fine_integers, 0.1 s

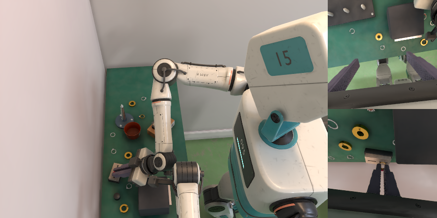R 550 -94 53, 71 -19 -68, 26 97 0, 8. L 320 99 182, 0 0 -100, 0 -100 0, 128. Base. Camera 391 417 1145, -3 -59 -80, -100 5 0
54960,-9351,5259,3053,22971,-1292,839,32041,9944,18186,-31413,-10,4,12800,0,0,0

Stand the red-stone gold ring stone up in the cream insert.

54973,-9366,4575,3001,23163,-1169,613,32057,9935,18174,-31411,-7,12,12800,3,3,0
